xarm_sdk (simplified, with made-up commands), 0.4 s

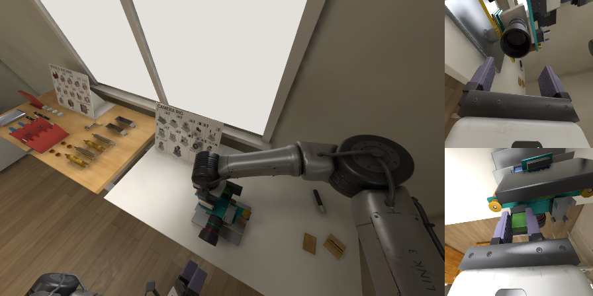R 415 82 260, 0 0 -100, -28 -96 0, 27. L 191 94 140, 94 -34 -4, -14 -48 87, 82. Base. Camera 233 12 779, 59 9 -80, 16 -99 0
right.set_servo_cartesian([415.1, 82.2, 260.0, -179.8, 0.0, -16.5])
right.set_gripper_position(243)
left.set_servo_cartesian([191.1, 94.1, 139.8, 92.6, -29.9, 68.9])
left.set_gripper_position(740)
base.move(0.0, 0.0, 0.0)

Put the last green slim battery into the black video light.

right.set_servo_cartesian([415.5, 81.5, 245.1, -179.8, 0.0, -16.5])
right.set_gripper_position(0)
left.set_servo_cartesian([191.1, 94.2, 139.5, 92.6, -29.9, 68.9])
base.move(-0.2, 0.1, 0.0)
